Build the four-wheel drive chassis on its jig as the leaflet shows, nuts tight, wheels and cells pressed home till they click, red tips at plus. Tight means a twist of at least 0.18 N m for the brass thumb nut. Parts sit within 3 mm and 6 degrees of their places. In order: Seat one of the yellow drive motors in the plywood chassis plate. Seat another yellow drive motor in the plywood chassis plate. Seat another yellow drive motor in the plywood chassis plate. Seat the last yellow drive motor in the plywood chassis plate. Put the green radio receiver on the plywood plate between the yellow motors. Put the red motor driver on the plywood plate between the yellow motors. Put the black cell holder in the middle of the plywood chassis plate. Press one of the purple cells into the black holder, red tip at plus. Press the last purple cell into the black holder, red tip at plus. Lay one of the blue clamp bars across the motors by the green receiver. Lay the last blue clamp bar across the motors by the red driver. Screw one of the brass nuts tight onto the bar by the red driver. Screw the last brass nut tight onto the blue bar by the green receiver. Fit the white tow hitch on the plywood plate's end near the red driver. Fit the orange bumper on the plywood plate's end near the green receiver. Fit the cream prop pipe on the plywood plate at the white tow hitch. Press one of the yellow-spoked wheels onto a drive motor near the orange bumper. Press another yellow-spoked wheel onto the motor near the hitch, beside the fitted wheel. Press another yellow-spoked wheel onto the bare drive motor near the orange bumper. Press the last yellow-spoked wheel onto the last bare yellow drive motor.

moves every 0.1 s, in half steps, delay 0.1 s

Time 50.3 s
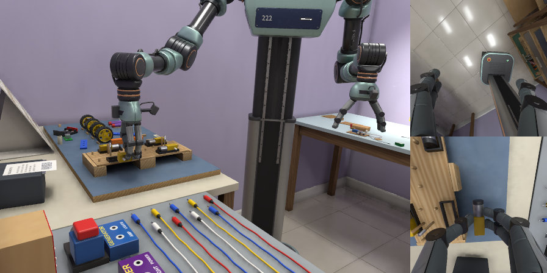C516 R447570463499600500554500416013t500485645i512514647m488516647e475505538 L630558512500600500401500512126t500575645i512426647m488426647e647517588

R462504549500496497500
R480530527
R494538509
R503526500
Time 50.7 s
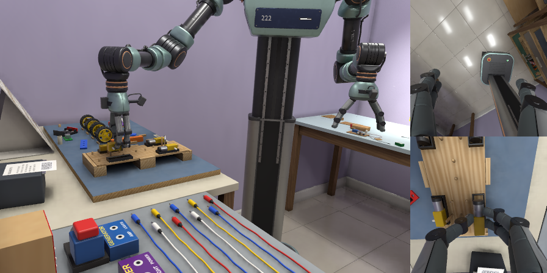C516 R438569474501600500556500417013t500485645i512514647m488515647e468504547 L630557512500600500401500512126t500575645i512426647m488426647e647517588

hold
R502498503500500503500
hold
hold
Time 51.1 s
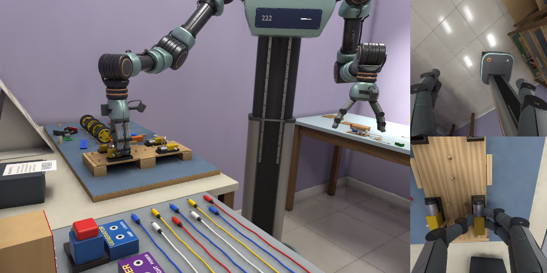C516 R438573474500600500556500417013t500485645i512514647m488515647e469505547 L630558512500600500401500512126t500575645i512426647m488426647e647517588

R501500502499500498500
R503506500498498497500
R501510502498498497500
R502512503
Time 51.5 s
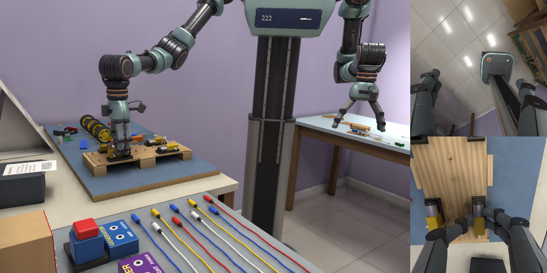C516 R439574474501600500557499418013t500485645i512514647m488515647e469505547 L630558512500600500401500512126t500575645i512426647m488426647e647517588

hold
hold
hold
hold
